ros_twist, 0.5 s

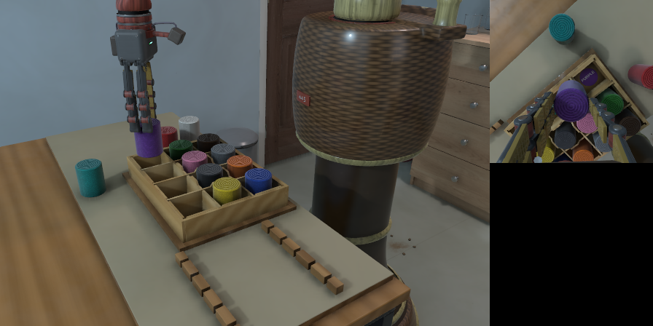R 613 53 953, 0 0 -100, -50 -87 0, 54. Base. Camera 757 877 1257, -36 -81 -45, -91 41 0

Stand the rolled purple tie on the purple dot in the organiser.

twist: {linear: {x: -0.018, y: -0.090, z: -0.021}, angular: {x: 0.00, y: 0.00, z: 0.00}}
gripper: {position: 0.049}
cmd_vel: {linear: {x: 0.000, y: 0.000}, angular: {z: 0.000}}
